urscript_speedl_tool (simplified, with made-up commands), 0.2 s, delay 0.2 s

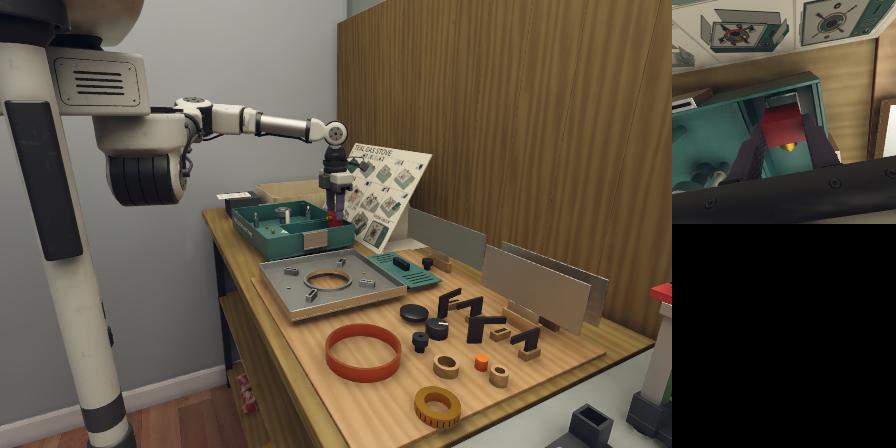R -1 273 1002, 0 100 0, 49 0 -87, 39. Base. Camera 1217, 0 29 96, 100 -1 0

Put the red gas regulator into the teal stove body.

speedl(in_tool([0.001, 0.000, 0.005, 0.00, 0.00, 0.00]), a=5)
rq_move(188)
set_base([0.000, 0.000, 0.00])
